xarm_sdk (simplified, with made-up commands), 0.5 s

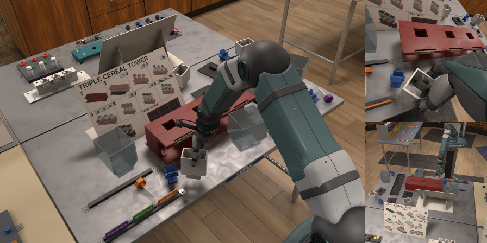R 572 -210 921, -7 44 -89, 47 -77 -42, 57, tips 15 11 124, 21 82 126, 4 84 126. Base. Camera 50 420 1811, 50 -56 -66, -76 -64 -4
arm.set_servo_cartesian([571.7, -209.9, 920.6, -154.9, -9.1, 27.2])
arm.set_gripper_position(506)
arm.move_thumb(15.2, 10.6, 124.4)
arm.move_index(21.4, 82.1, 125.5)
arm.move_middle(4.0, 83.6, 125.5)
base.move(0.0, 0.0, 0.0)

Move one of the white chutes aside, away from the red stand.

arm.set_servo_cartesian([572.6, -209.6, 935.7, -154.8, -9.1, 27.3])
arm.set_gripper_position(371)
arm.move_thumb(17.1, 29.5, 122.4)
arm.move_index(20.4, 70.0, 124.5)
arm.move_middle(4.0, 75.5, 124.5)
